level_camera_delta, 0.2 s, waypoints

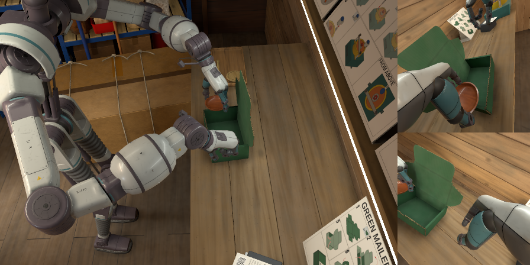R 23 1091 914, -4 99 16, 97 0 25, 12, tips 21 35 153, 23 81 154, 8 54 93. L 11 1153 1255, -1 100 -1, -70 0 71, 59, tips 21 -4 153, 22 -112 155, 9 -55 79. Base. Camera 1278, -4 73 68, 100 5 0

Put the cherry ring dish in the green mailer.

R500500500500500500499t500500499i500499500m500500500 L511500443500500499485t500488500i501512501m500500500 B500500500
